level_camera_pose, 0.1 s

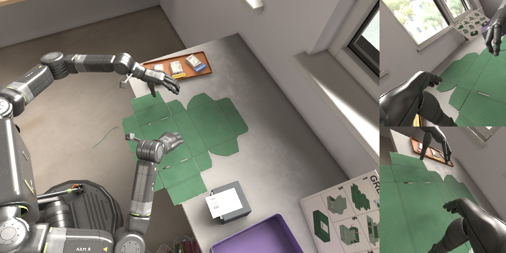R -80 1006 466, 1 100 -2, 49 1 87, 96, tips 15 -12 123, 21 106 124, 4 106 126, -13 107 122, -28 104 102. L -97 989 736, 41 90 -13, -90 42 13, 96, tips 15 12 123, 21 -106 124, 4 -106 126, -13 -107 122, -28 -104 102. Base. Camera 1817, 1 87 50, 100 -1 0
R480751367501600498549501587096t500500500i500500500m500500500r500500500l500500500 L476747434541590487410542513096t500500500i500500500m500500500r500500500l500500500 B500500500

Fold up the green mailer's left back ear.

R477755370500600500542500591096 L480747435552582477421556525096m500501500
